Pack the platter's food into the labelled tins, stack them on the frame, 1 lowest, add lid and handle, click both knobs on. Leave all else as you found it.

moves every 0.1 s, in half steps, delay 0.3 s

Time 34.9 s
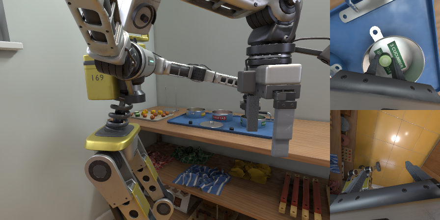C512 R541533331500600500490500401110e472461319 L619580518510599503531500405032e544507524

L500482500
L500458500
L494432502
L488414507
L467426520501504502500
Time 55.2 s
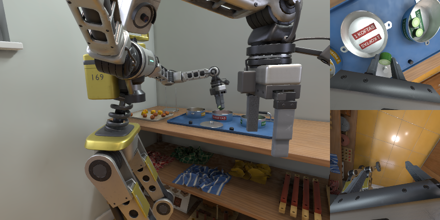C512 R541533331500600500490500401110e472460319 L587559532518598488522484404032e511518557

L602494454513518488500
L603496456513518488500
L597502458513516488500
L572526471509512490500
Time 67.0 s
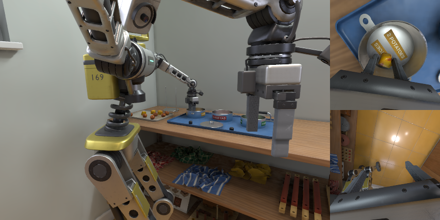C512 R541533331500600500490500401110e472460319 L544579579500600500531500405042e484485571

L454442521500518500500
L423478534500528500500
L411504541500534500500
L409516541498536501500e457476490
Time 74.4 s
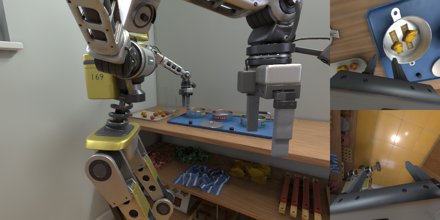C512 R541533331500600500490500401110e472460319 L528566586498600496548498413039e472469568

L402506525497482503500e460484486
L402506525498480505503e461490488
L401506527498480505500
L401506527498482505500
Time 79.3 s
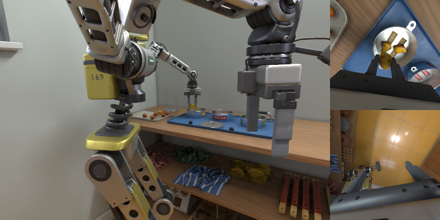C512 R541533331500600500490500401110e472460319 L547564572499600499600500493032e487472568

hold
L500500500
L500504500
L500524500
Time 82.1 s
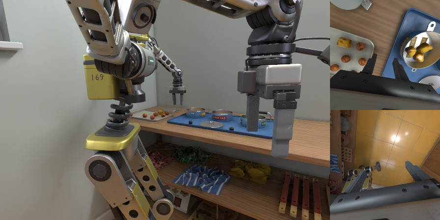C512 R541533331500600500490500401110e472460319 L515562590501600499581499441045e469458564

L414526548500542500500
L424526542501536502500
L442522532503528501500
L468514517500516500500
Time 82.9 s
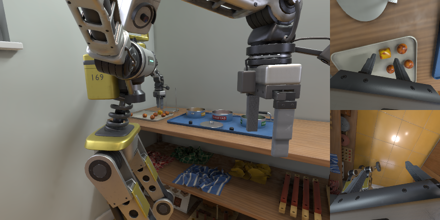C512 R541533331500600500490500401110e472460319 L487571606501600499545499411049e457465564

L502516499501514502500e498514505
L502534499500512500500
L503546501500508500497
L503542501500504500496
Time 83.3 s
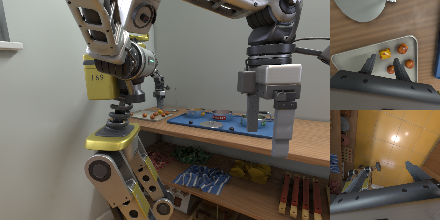C512 R541533331500600500490500401110e472460319 L487572606500600500540500409049e456467565

L500530500
L500516500500500500497
hold
hold
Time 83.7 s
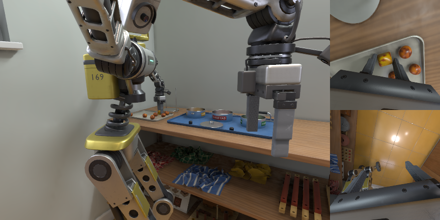C512 R541533331500600500490500401110e472460319 L488581606500600500537500407046e459472567

hold
L500500500
L500478500500500500496
L500448500500500500509
L499424498
L504414498500498500500
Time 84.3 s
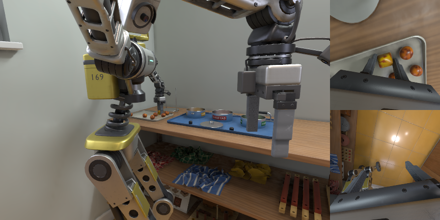C512 R541533331500600500490500401110e472460319 L488579606500600500537500407044e459471567

L522418502500490500500
L545434503499480498500
L569470506499468498500
L589504507500458500500
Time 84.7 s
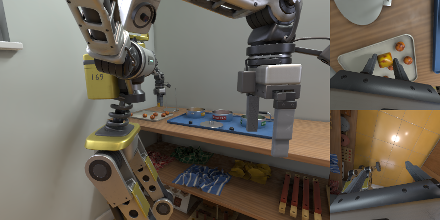C512 R541533331500600500490500401110e472460319 L489564606500600500539501408045e455463563

L600520502498454501500e563532526
L601520498500452500500e559538523
L598516486502450499500
L595514474502450499500
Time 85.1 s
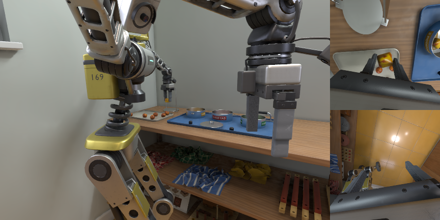C512 R541533331500600500490500401110e472460319 L505559607500600500562500421045e463461564

L593512462500450500500
L588510451500450500500
L583506445500450500500
L580504442499452498500
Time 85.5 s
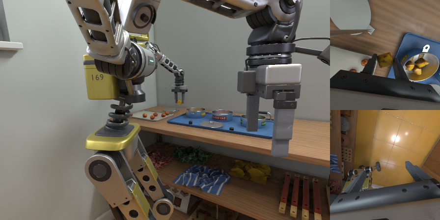C512 R541533331500600500490500401110e472460319 L529563602499600500589500454045e478471569

L568504451501460497500
L553502461502468499500
L530500477500482500500
hold
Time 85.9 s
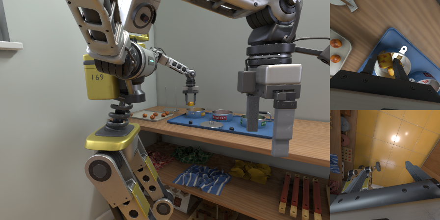C512 R541533331500600500490500401110e472460319 L547564590500600500599500486045e484479570

hold
L501500502
hold
L500504500
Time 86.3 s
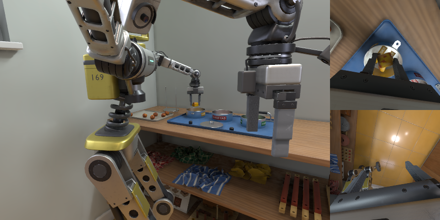C512 R541533331500600500490500401110e472460319 L550564587500600500600500494045e486482570

L500524500
L500546500
L500556500
L500556500
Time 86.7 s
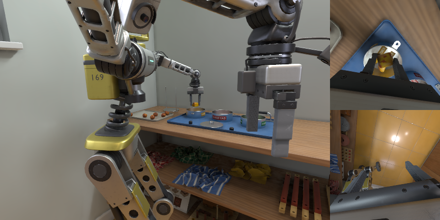C512 R541533331500600500490500401110e472460319 L550566587500600500600500494045e486484571

L500546500
L499530498
L500514500
hold
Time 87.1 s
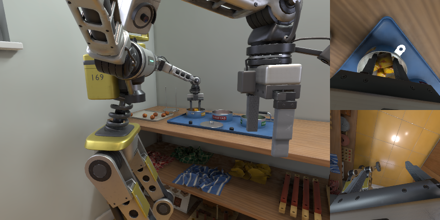C512 R541533331500600500490500401110e472460319 L550577587500600500600500494045e487490571

hold
hold
L500498500500500500510
L500492500500500500507
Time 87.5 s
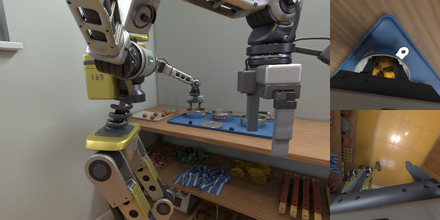C512 R541533331500600500490500401110e472460319 L550580587500600500600500494045e488493571

L500472500
L497448499
L484430498500502500500
L464426497500508500497e471412492
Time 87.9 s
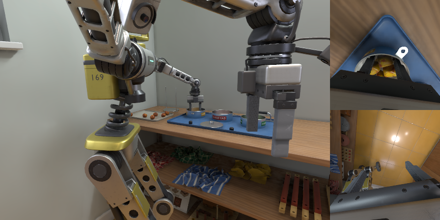C512 R541533331500600500490500401110e472460319 L550577587500600500600500494052e488491571

L436448496500514500500e458410487
L412476495498518501500e456416481
L399494500498520501500e452428478
L397502507498522501496
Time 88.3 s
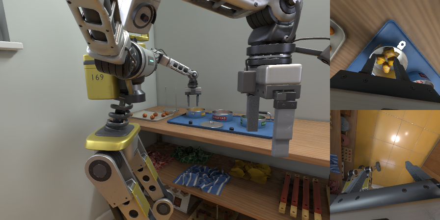C512 R541533331500600500490500401110e472460319 L542563587500600501599500488049e482473569

L402508518498522501500
L404512530500522500500
L409514541500522500500
L414518544500522500500
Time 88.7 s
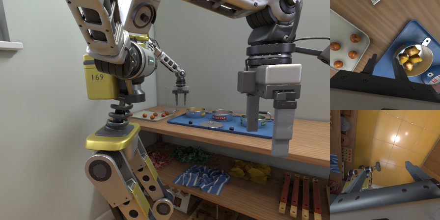C512 R541533331500600500490500401110e472460319 L520563588500600500596500472045e471460565

L435528537501516502500
L458534524501510502497
L481524512500506500497
hold
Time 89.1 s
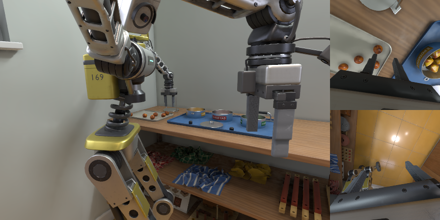C512 R541533331500600500490500401110e472460319 L502567597500600500591500459045e464461564

hold
hold
hold
hold
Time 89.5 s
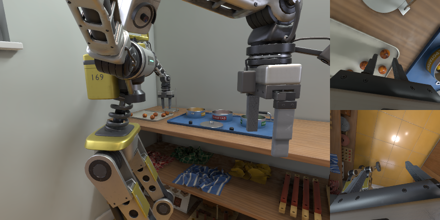C512 R541533331500600500490500401110e472460319 L500570598501600500590499456042e463463565

L500506500501506502500
L500516500500512500500
L500534500500512500500
L500546500500508500497
L500542500500504500496
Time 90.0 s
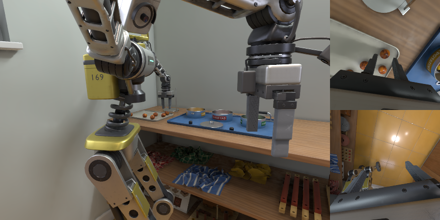C512 R541533331500600500490500401110e472460319 L500571598500600500588500453042e464464565

L500528500
L500514500500500500497
hold
L500502500500500500497
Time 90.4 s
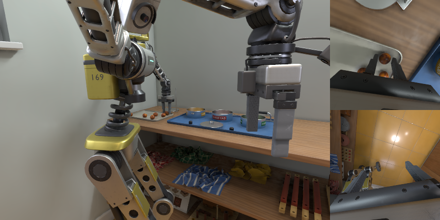C512 R541533331500600500490500401110e472460319 L500580598500600500586500449038e467469568

hold
hold
L502472499e484486493
L510444494e477470486
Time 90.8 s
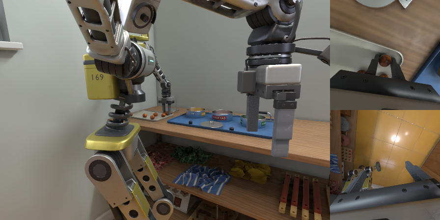C512 R541533331500600500490500401110e472460319 L500581598500600500586500449032e467469568

L539440480500496500497
L569454463500494500496
L587470454500494500500
L592480450500494500500
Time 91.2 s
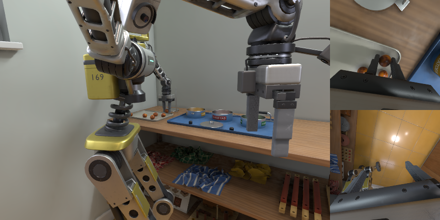C512 R541533331500600500490500401110e472460319 L502573597500600500586500449031e465464566

L591484448500494500500
L592486450500494500500e533528512
L594486449498494501500
L594486449499492498500
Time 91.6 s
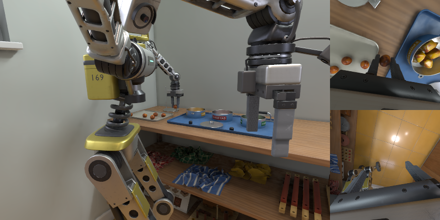C512 R541533331500600500490500401110e472460319 L521567587500600500588500453029e473464566

L594490449499492498500
L596492450500494500500
L594494449500494500500
L594496449499494498500
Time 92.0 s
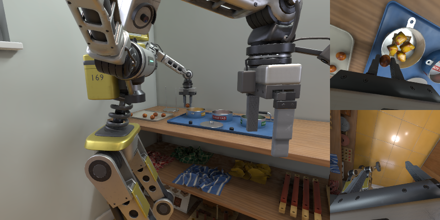C512 R541533331500600500490500401110e472460319 L541564576500600500591500458029e481474569

L594498451499494498500e568636481
L596502450500492500500e584618462
L595504446502494499500
L591506448502494499500
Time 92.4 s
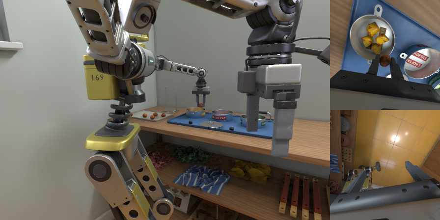C512 R541533331500600500490500401110e472460319 L562563565500600499593500462029e493501569

L579506455
L563506464500496500500
L535504479
hold
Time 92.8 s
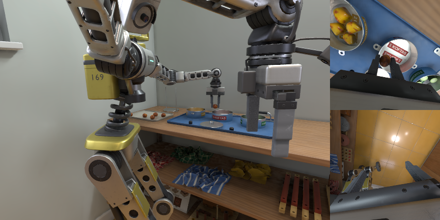C512 R541533331500600500490500401110e472460319 L583563553500600500595500467029e513516557

hold
hold
hold
L501500502
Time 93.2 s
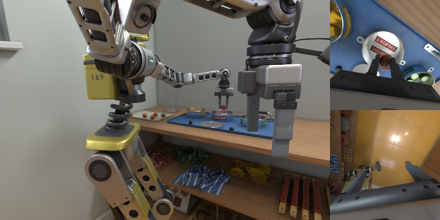C512 R541533331500600500490500401110e472460319 L589564550499600500595500469029e518517554

L501502502
L501502502
hold
hold
L500522500
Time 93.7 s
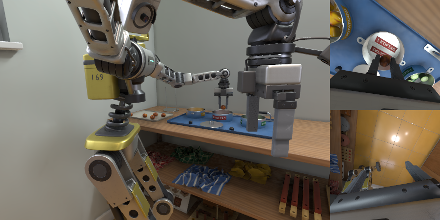C512 R541533331500600500490500401110e472460319 L589564550500600500595500469029e518517554

L500546500
L498558501
L498558501
L500546500
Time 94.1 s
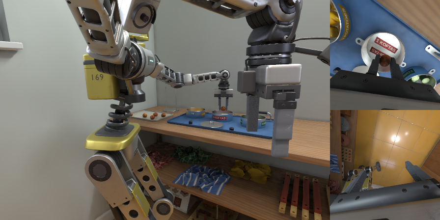C512 R541533331500600500490500401110e472460319 L589569550500600500595500469029e517518553

L500530500
L500514500
L500504500
hold
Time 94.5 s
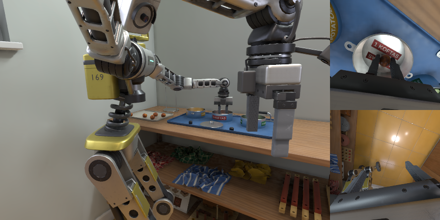C512 R541533331500600500490500401110e472460319 L589579550500600500595500469029e517522552

hold
hold
hold
L502498499
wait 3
L500498500500500500508
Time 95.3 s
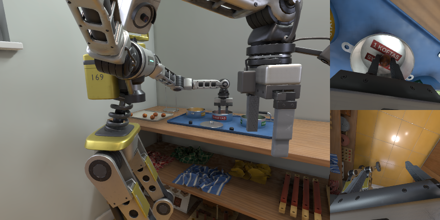C512 R541533331500600500490500401110e472460319 L589580550500600500595500469029e517522551

L500492500
L500472500
L496450502
L481434506500494500500
L458432513500486500500
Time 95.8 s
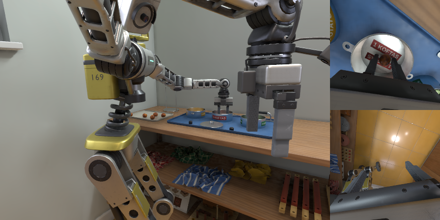C512 R541533331500600500490500401110e472460319 L589577550500600500595500469037e517521552

L431454522500478500500
L412482527500474500500
L404494528498472501500
L404496528498470501503
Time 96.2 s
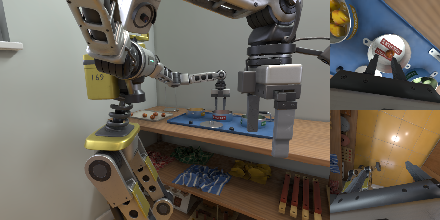C512 R541533331500600500490500401110e472460319 L580564553500600500598500478037e509515560

L404498528498470501500
L404498528498470501500
L404498528501470502500
L404500530501468502500
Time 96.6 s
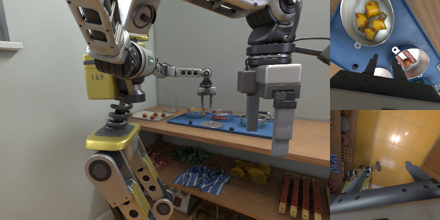C512 R541533331500600500490500401110e472460319 L559563559501600500600499500040e489494571

L403504533498468501500
L404506535498470501500
L407508536500472500500
L407510536500472500503
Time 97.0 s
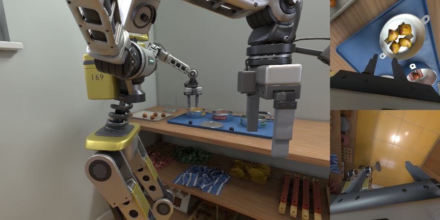C512 R541533331500600500490500401110e472460319 L538563566500600500597500524040e480465567

L407512536500470500500e461472484
L408516535501470502500e462482487
L408518535499472503500
L411518536498472501500
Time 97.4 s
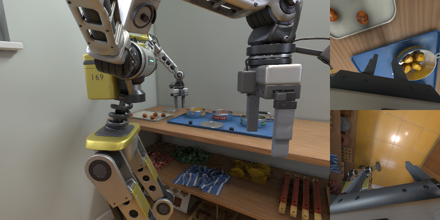C512 R541533331500600500490500401110e472460319 L517565574501600500589499545040e471455562

L425516533500476500500
L441514526503482501500
L467508514501490502500
hold
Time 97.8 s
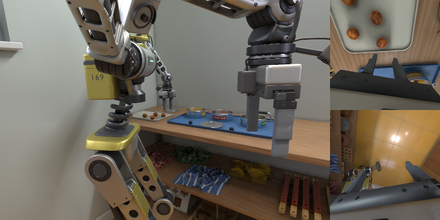C512 R541533331500600500490500401110e472460319 L498569581501600499578500563043e464454560

hold
hold
L502508499500506500500
L501518497500514500500
L502532499500512500500
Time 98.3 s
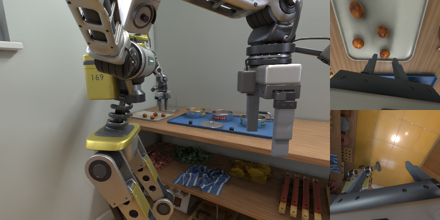C512 R541533331500600500490500401110e472460319 L494570583500600500575500566043e463454560

L500544500500508500497
L499542498500504500496
L500530500
L500514500500500500497
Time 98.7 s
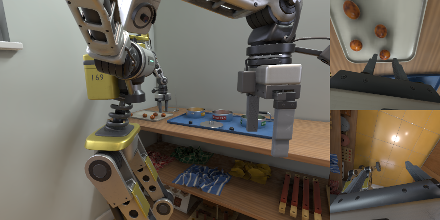C512 R541533331500600500490500401110e472460319 L494576583500600500580500561043e466459563

hold
L500500500500500500497
hold
hold
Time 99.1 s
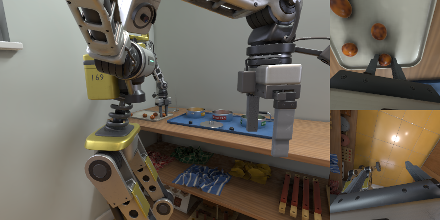C512 R541533331500600500490500401110e472460319 L494581583500600500580500560036e468461565

L502472499500500500497e483482490
L512444497500504500500e475466480
L541442490500512500496e489470483
L573454483500520500509e510486494
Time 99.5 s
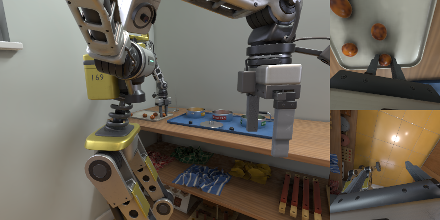C512 R541533331500600500490500401110e472460319 L494580583500600499580501560032e466460564

L593468479500526500497e524502505
L599480477500528500500e529518514
L600486476500528500500
L602486476500528500496
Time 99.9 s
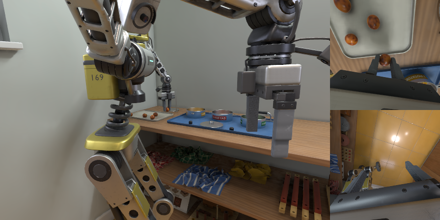C512 R541533331500600500490500401110e472460319 L506569580500600500587500550030e468456562

L602486476500528500509
L602488476499530498497
L602490476499530498496
L602490476499528498509
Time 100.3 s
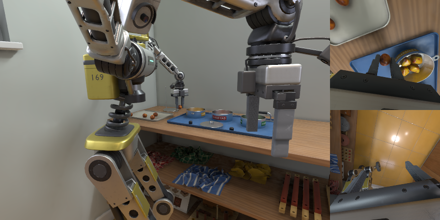C512 R541533331500600500490500401110e472460319 L528565575499600500595501530028e476464566

L604494475502530499497
L605496477502530499500
L602498480499528498509e570654482
L601500478499528498500
